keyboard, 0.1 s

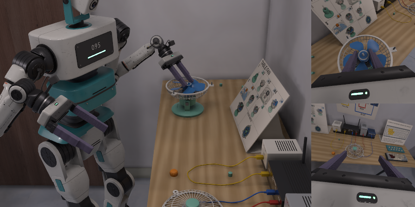R -208 592 954, 81 55 -19, -17 -9 -98, 128. L 124 758 1705, 56 68 -47, -65 0 -76, 46. Base. Camera 917, -2 45 89, 100 5 0

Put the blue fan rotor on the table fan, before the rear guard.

L> z11
